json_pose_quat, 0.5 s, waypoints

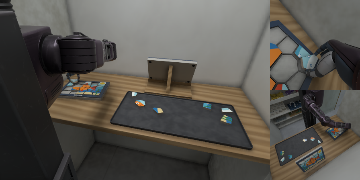R 558 71 867, -1 2 -100, 3 100 2, 29, tips 13 11 104, 13 67 105, 5 37 53, -8 36 47, -18 35 43. Base. Camera -356 -315 1307, 87 -1 -50, -2 -100 0
{"arm": {"position": [0.558, 0.071, 0.867], "rotation": [0.003, -0.017, -1.000, -0.012], "gripper": 0.029, "thumb": [0.013, 0.011, 0.104], "index": [0.013, 0.067, 0.105], "middle": [0.005, 0.037, 0.053], "ring": [-0.008, 0.036, 0.047], "little": [-0.018, 0.035, 0.043]}, "base": [0.000, 0.000, 0.000]}

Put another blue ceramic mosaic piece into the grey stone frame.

{"arm": {"position": [0.558, 0.069, 0.856], "rotation": [0.009, -0.017, -1.000, -0.012], "gripper": 0.014, "thumb": [0.013, 0.014, 0.104], "index": [0.013, 0.064, 0.105], "ring": [-0.008, 0.035, 0.048]}}
